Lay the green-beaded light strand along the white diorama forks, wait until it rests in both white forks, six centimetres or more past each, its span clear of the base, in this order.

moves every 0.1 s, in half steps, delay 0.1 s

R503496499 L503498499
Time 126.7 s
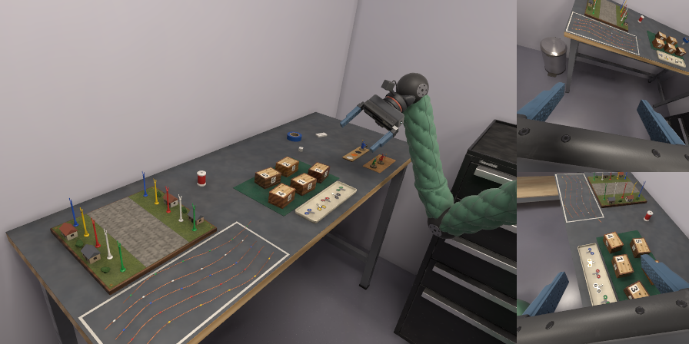C529 R580597485429561467441472575110e679672493 L559589288454560566573483566110e651640186

R498498495502500501500e504494506
R489498490504500502500e513486515
R476500482508502502500e525472530
R460504472512502503500e516470532
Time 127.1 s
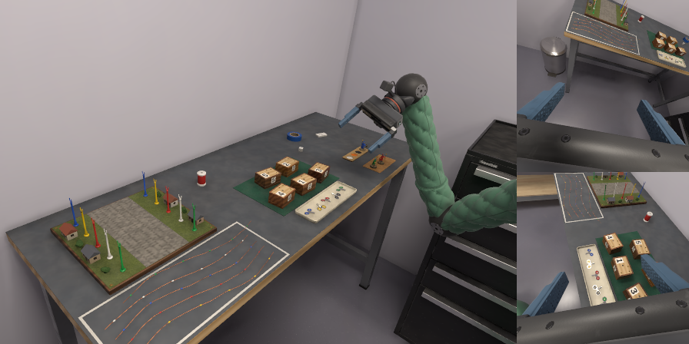C529 R578597483428562468441470575110e680671494 L559589288454560566573483566110e651640186

R444508460516502503500e491474527
R503496499500500500500
L504498500
hold
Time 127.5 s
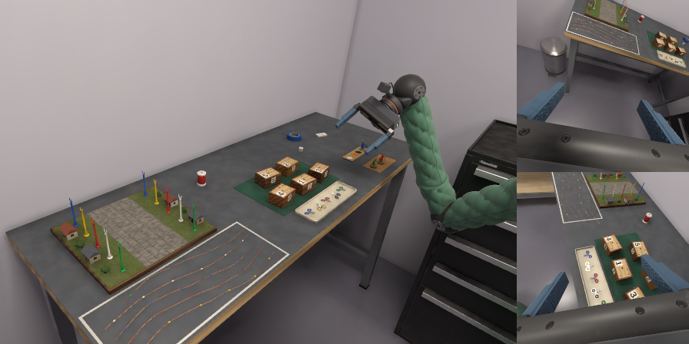C529 R576597482428562469441469575110e682669497 L559589288454560566573483566110e651640186

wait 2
Re488504497
Re475512488
Re467516482
Re468514484 L501498498
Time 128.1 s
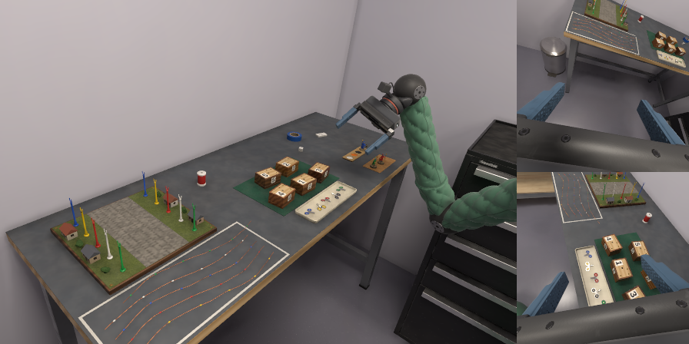C529 R576597482428562469441469575110e680670495 L559589289454560566573483566110e651640186

hold
R503496499
hold
hold
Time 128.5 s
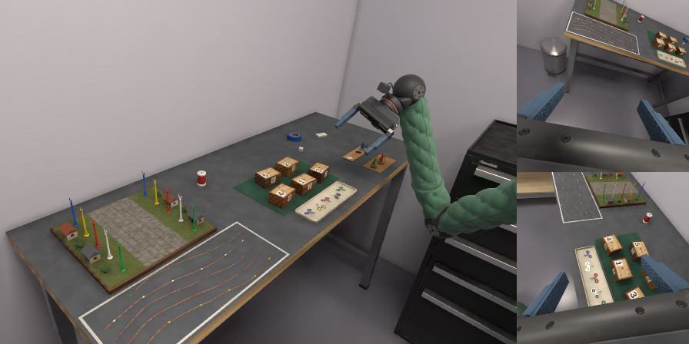C529 R576597482428562469441469574110e676672493 L559589288454560566573483566110e651640186

R499500493499500502460e509496504
R495506487499500502460e523494507
R491514478500498504460e534494508
R486518469499498506460e525506494
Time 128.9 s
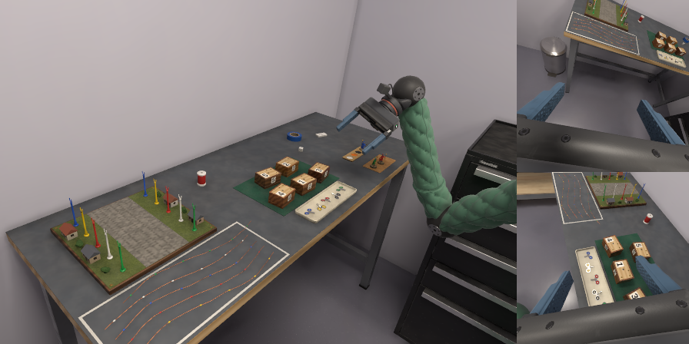C529 R575598481428562469441469575085e679672494 L559589288454560566573483566110e650640186

R483524463497498507460e512518479
R481526457497496507472e504526469
R481530457498496508500
R481528457498496508500 L504498497
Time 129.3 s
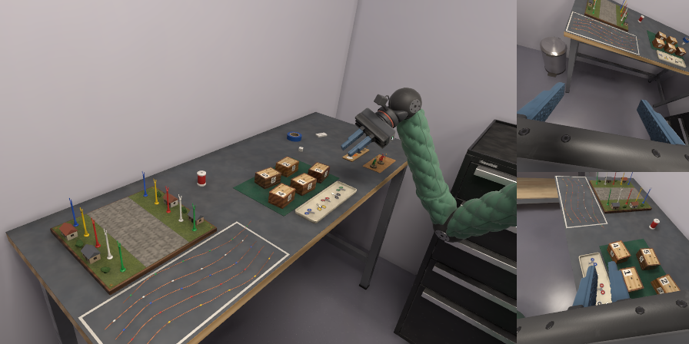C529 R571604473426558467441467574018e683675490 L559589288454560566573483566110e650640186

R482524460498498508500
R485520466497498505500
R490516475498498504500 L503496499
R494508484
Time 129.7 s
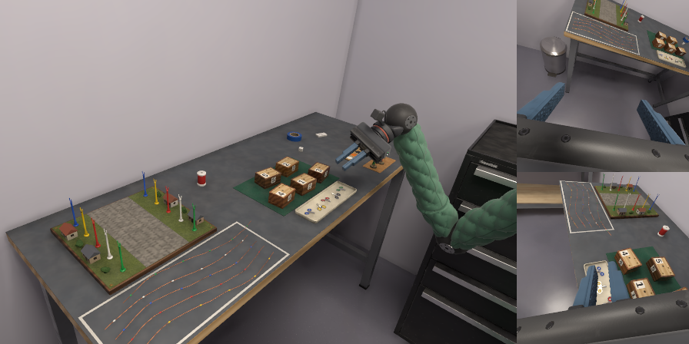C529 R566610465424554464441465573018e684681483 L559589288454560566573483566110e651640186

R500502491499500502500
hold
hold
hold
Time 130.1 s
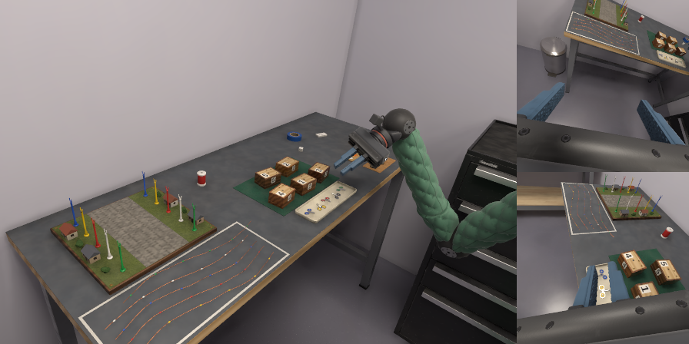C529 R565612462423552464442465573018e685682481 L559589288454560566573483566110e650640186

hold
hold
hold
R504494500
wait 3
Re486506491
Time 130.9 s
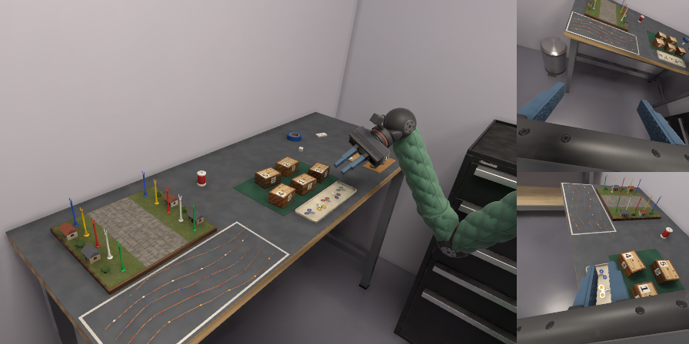C529 R565612463423552464442465573018e684682481 L559589288454560566573483566110e650640186

Re468518474
Re455526460
Re447528454
Re447526454
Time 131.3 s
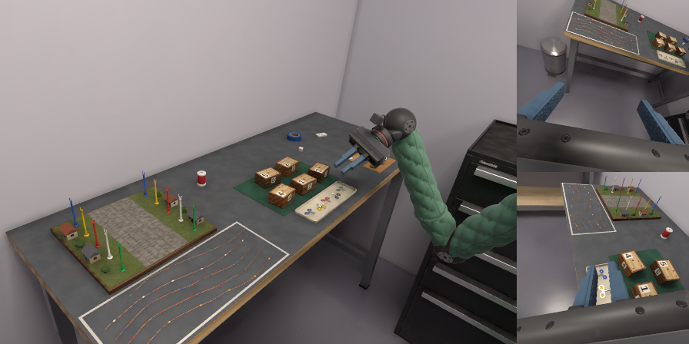C529 R565612463423552464442465573018e679686475 L559589288454560566573483566110e650640186

Re448522455
Re464514469
hold
hold
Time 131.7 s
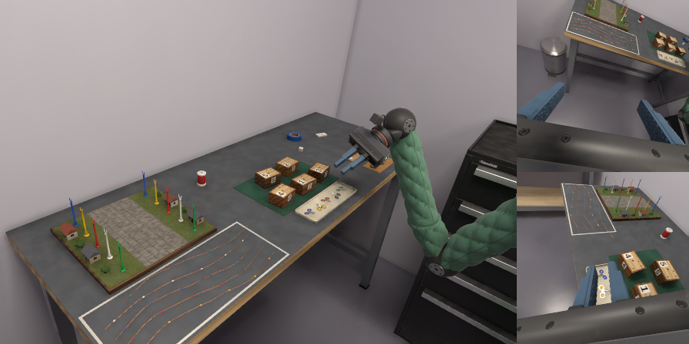C529 R565612463423552464442465573018e670691466 L559589288454560566573483566110e650640186

hold
R503494499 L503496499
R501488498e496492500 L501490498e499494502
R501480498e498482499 L501480498e499484502
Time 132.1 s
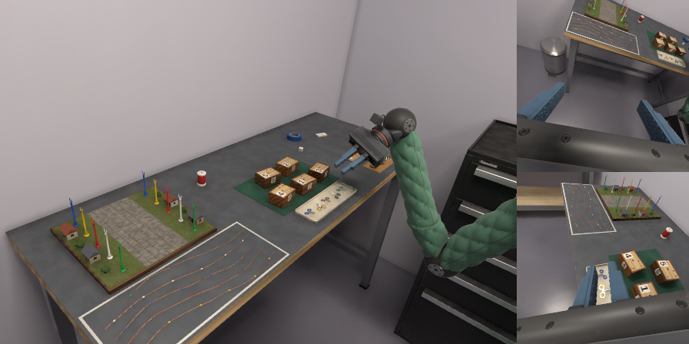C529 R565611463423552464442465573018e670690466 L559589288454560566573483566110e650640186

R503472499e500472500 L503472499e499476502
R505464498e498466499 L504464500e499470502
R503454499e495458502 L503454499e496462503
R503448499e491454505 L504448497e495456502
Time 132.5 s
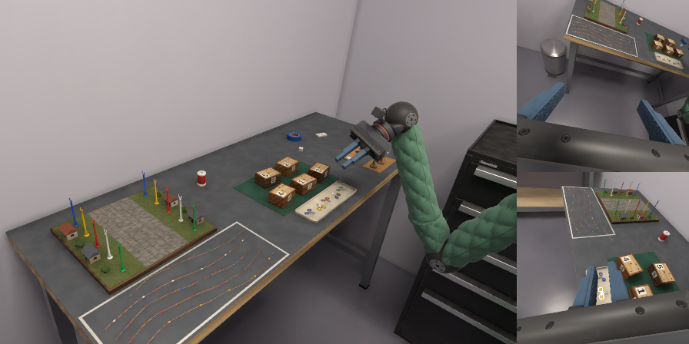C529 R565606462423552464442465573018e669685466 L559583288454560566573483566110e650634186

R503448499e490456506 L503450499e495458502
R503450499e493456505 L503452499e495458502
R503454499e496456503 L503456499e499460502
R503456499e497458501 L504458497e499462502
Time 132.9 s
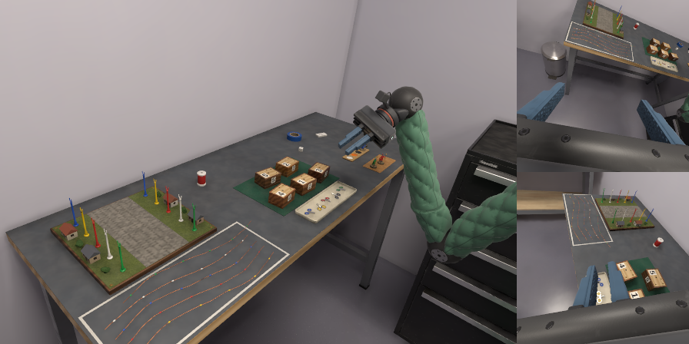C529 R565595463423552464442465573018e668675467 L559572288454560566573483566110e649624186

R503458499e498460499 L504460497e501464503
R503456499e496460498 L503458499e498462504
R504454497e496458500 L503454499e496460503
R503456499e497458501 L503456499e499460502
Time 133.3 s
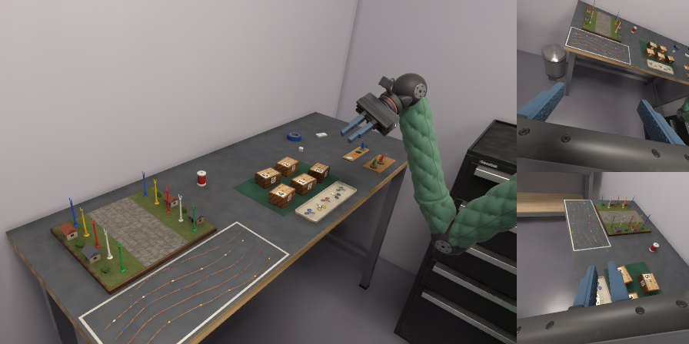C529 R565586463423552464442465573018e668666467 L559564288454560566573483566110e650615186

R503456499e497458501 L503458499e499462502
R503456499e497458501 L503456499e499462502
R503456499e497458501 L504456497e498460504
R503456499e498458499 L504458497e499462502
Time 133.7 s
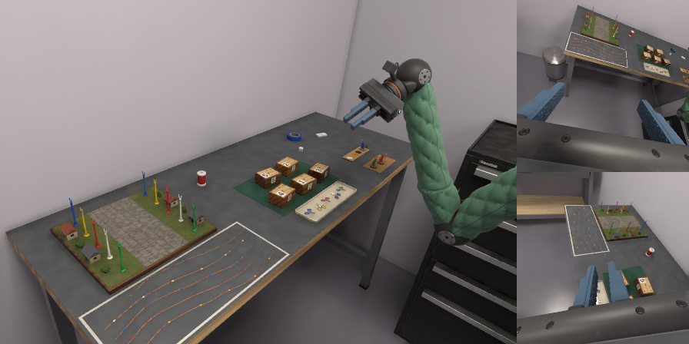C529 R565577463423552464442465573018e668657467 L559554288454560566573483566110e649606186

R504454497e496456500 L503456499e499460502
R504456497e496458500 L503456499e496460503
R503454499e495458502 L504454497e496460503
R503456499e495458502 L504456497e499462502
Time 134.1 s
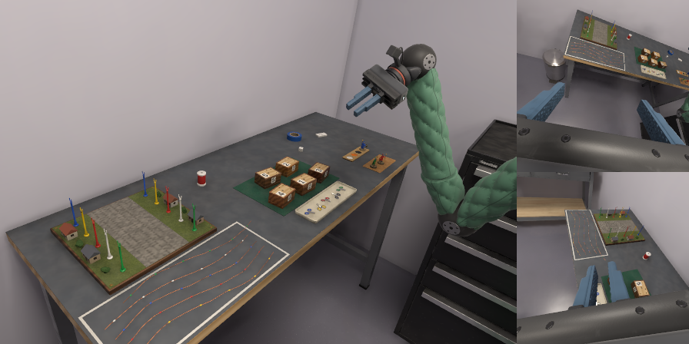C529 R565568462423552464442465573018e668648467 L559545288454560566573483566110e649597186

R503458499e496460500 L503458499e499462502
R503458499e498460499 L503460499e498464504
R503456499e498458499 L503458499e498462504
R504454497e497456501 L505456498e499460502
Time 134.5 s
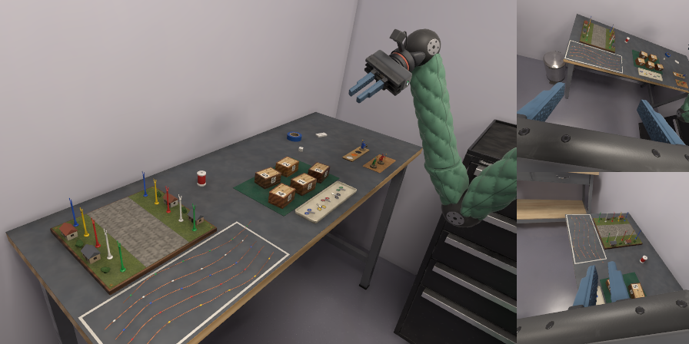C529 R565559463423552464442465573018e668639467 L559536288454560566573483566110e649588186

R504454497e495458502 L505454498e497460501
R503456499e495458502 L504456497e496460503
R503460499e498460499 L503460499e498464504
R503466499e503464493 L503468499e503468504
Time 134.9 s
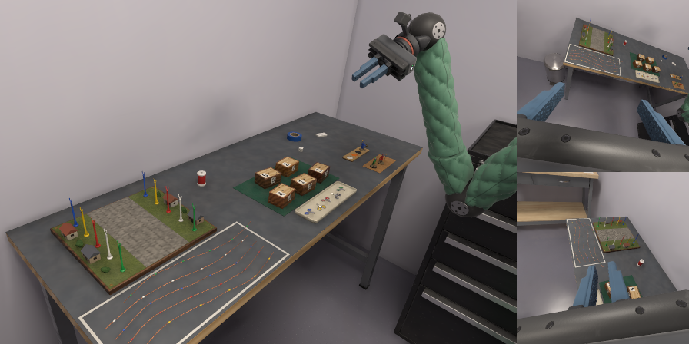C529 R565550463423552464442465573018e668630467 L559527288454560566573483566110e650579186

R503474499e504470491 L503474499e505474503
R504482497e500482496 L504484497e501484503
L504492497
hold
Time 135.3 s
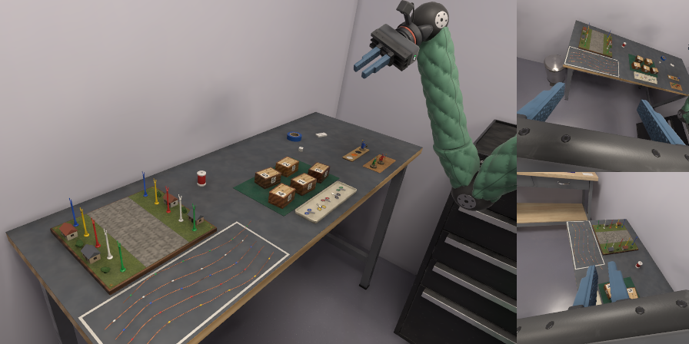C529 R565545463423552464442465573018e670624466 L559522288454560566573483566110e651573186

hold
hold
R504496500
R503498499
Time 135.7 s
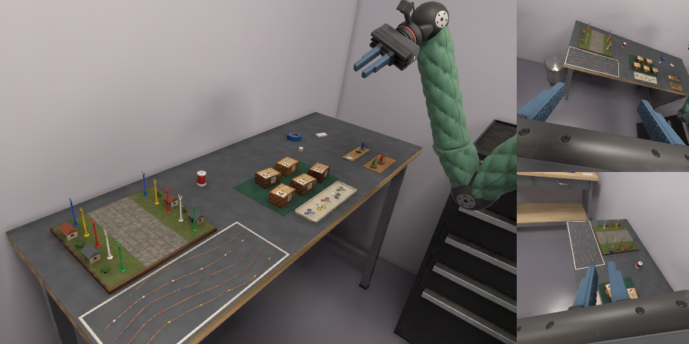C529 R565545462423552464442465573018e670624466 L559522288454560566573483566110e651573186

R493500497500502500500
R478506494501504498500
R461514492502508496500
R445522489503512495500 L503498499
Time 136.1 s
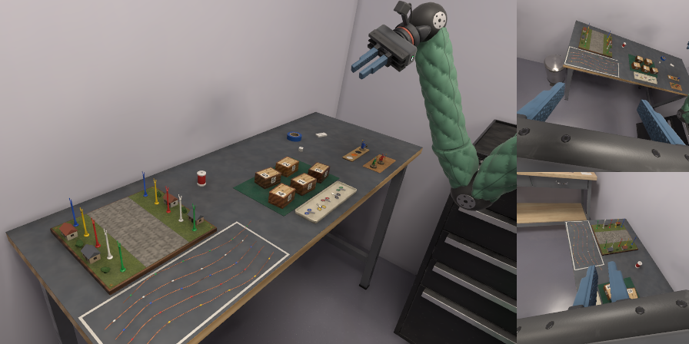C529 R563546462423553465442465574018e669624466 L559522288454560566573483566110e651573186

R427528485503516495500
R414534485503520493500
R410536483503520493500
R409538482503520493500
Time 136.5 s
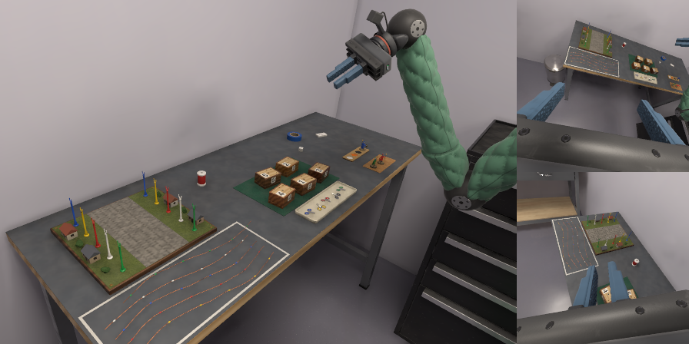C529 R547553459422557475449466579018e662623465 L559522288454560566573483566110e651573186

R409536482503520493500
R409536482504520491500e438490490
R409536482504520491500e436488489
R408536484503522493500e426496464
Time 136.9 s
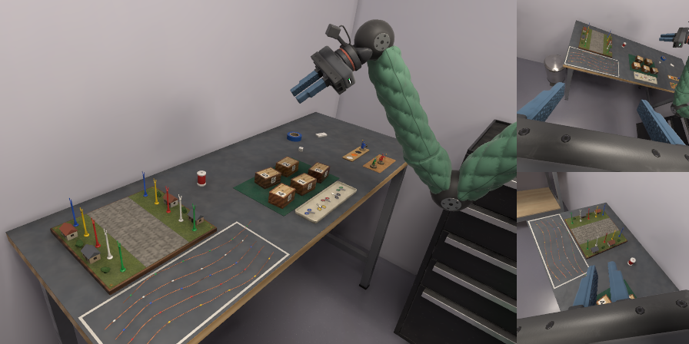C529 R525562456424563488459467585018e650622462 L559522288454560566573483566110e651573186

R410536483503522493500e415508423
R410536483503520493500e406512388
R407536481503520493500e406506379
R409536481504520491500e413496387
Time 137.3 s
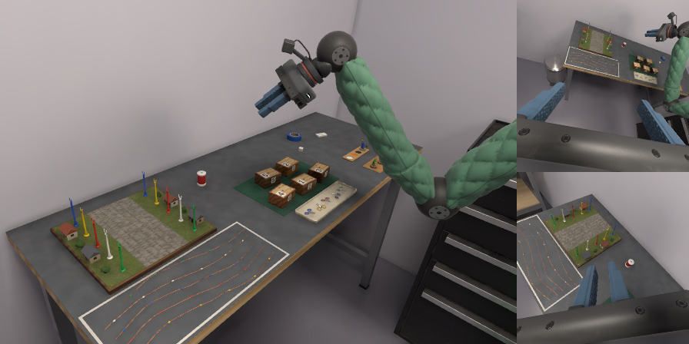C529 R504571453427568501471467590018e633623448 L559522289454560566573483566110e651573186

R411536481504520491500e418488398
R417532482503520493500e424484401
R429528486503518495500e436482420
R445522489502514496500e448480433
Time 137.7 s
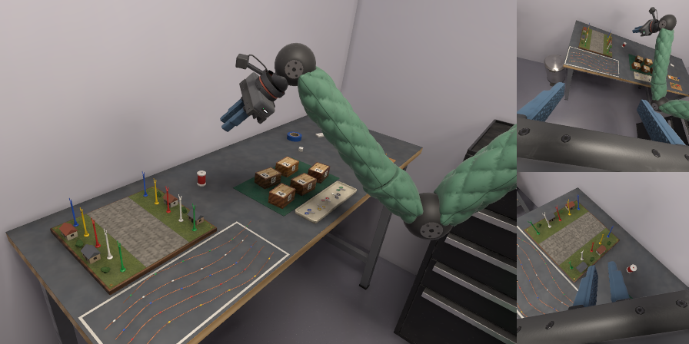C529 R484580449433573513482467593018e617621426 L559522288454560566573483566110e651573186

R464514496504510497500e461484443
R479506497e474488458
R494500499500502500500e484492479
hold
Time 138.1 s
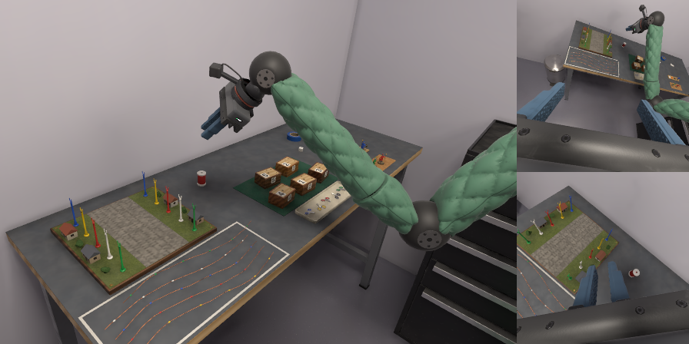C529 R475584447436574519488465593018e609618414 L559522288454560566573483566110e651573186

hold
hold
R502498501
hold
R502498501
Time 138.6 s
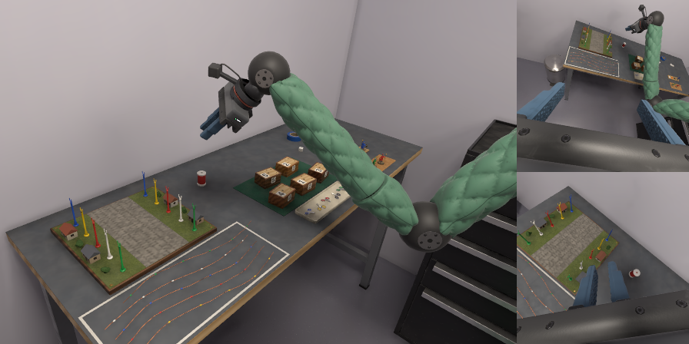C529 R475584447436574519488466593018e609618413 L559522288454560566573483566110e651573186

R501498503
hold
hold
R503506495500498496500
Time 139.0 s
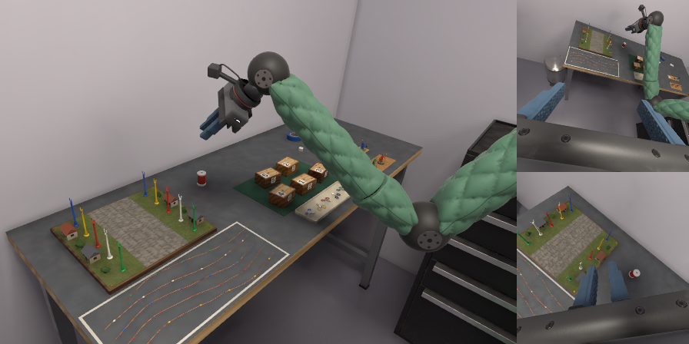C529 R475584447436574519488466593018e609618413 L559522288454560566573483566110e651573186

R503518486499498493500
R501536474498496486500
R502554463497492479500
R502568454495490473500e491494491
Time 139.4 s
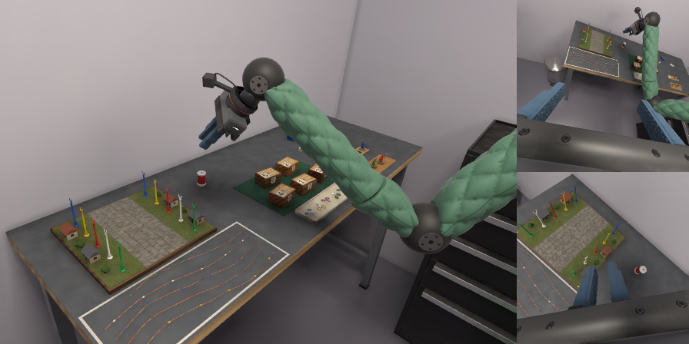C529 R474591443442580517483468593018e608618412 L559522288454560566573483566110e651573186

R503576448494488471500e488492492
R504580446495486469500e485490486
R503580448495488469500e480488481
R502578445495488469500e478486481
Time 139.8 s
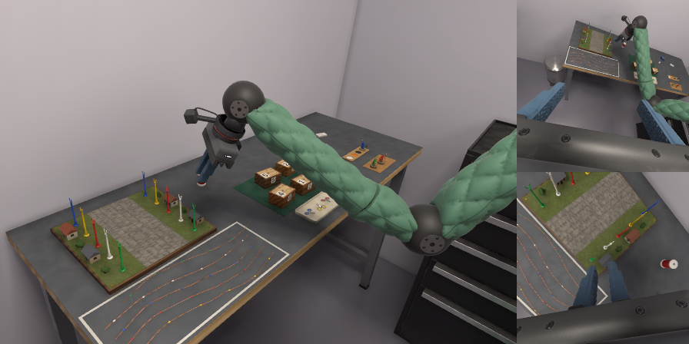C529 R475609431460591509468476592018e607618410 L559522288454560566573483566110e651573186

R503578444495488469500e474484481
R505580444495488469500e472482480
R505576449494488471500e471480482
R505572453493488472500e469478485
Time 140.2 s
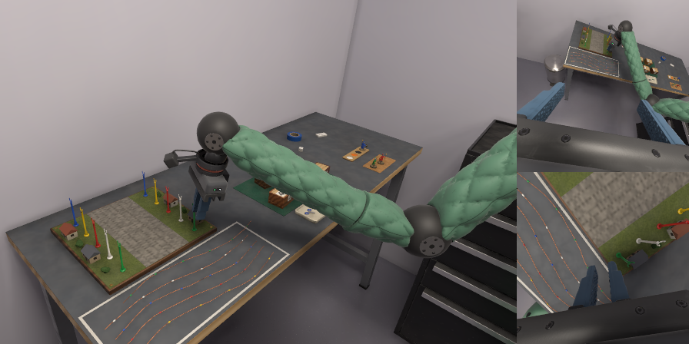C529 R475627419483598504455489589018e604616406 L559522288454560566573483566110e651573186

R503566461496490476500
R503556470497494483500
R502538483498496490500
R503524493
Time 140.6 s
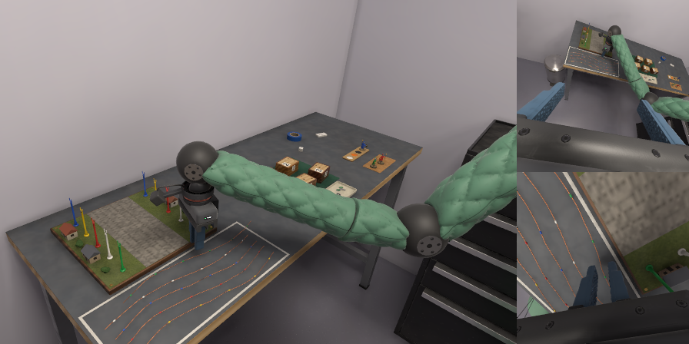C529 R475641411498600500449499586018e600613403 L559522288454560566573483566110e651573186

R503512499
R502504501
hold
R502498501
hold
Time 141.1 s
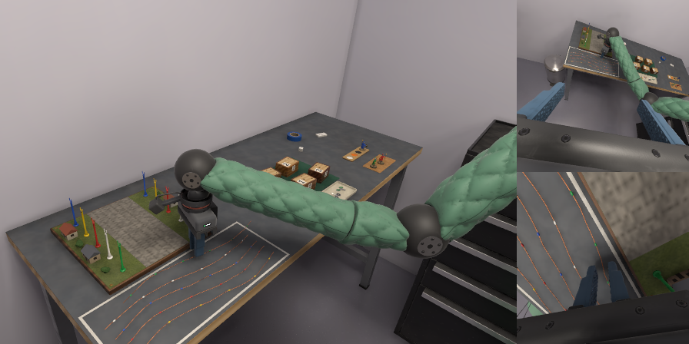C529 R475644410500600500448500586018e600613402 L559522288454560566573483566110e651572186

hold
R502502501
R502506501
R502508501
R501508503
